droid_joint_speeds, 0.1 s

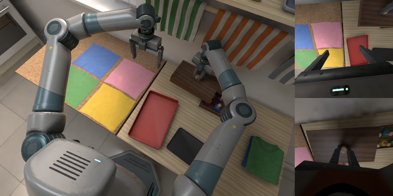R joints 90 18 -89 56 -91 90 -121, 779 -155 920, 0 0 -100, -35 -94 0, 27. L joints 107 26 -90 89 105 -98 64, 634 118 1095, 0 0 -100, 0 -100 0, 128. Torso joints 668. Base. Camera 151 -128 1779, 39 19 -90, 44 -90 -1

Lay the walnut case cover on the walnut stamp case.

[0.00, 0.29, 0.01, 0.20, 0.00, 0.00, -0.09, 1.00, 0.00, 0.00, 0.00, 0.00, 0.00, 0.00, 0.00, 0.00, 0.000, 0.000, 0.000, 0.00]
